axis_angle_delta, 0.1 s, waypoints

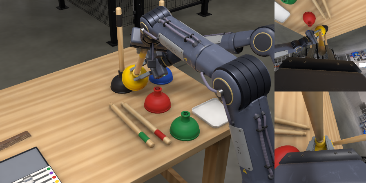R 774 -77 128, 67 53 -52, 70 -22 68, 31. L 615 31 329, 56 -40 -72, 71 68 18, 32. Camera -97 790 869, 59 -59 -56, -72 -69 -3

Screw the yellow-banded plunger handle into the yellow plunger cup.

right position: 0.0 0.0 0.0; rotation: 1.00 -0.03 -0.01 0.5; gripper: 2.2
left position: 0.0 0.0 0.0; rotation: 0.77 -0.19 -0.62 0.7; gripper: 0.0
